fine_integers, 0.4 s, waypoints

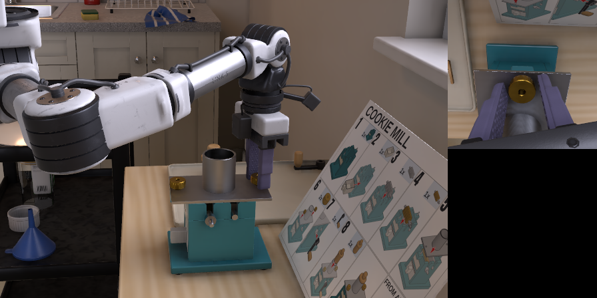R 596 -256 146, 0 0 -100, -10 -100 0, 34. Base. Camera 87 -1064 554, 45 82 -35, 88 -47 2
59602,-25640,14619,31377,-1542,-59,3444,0,0,0

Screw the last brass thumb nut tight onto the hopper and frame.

59609,-25644,14651,31378,-1535,-58,2644,-5,2,0
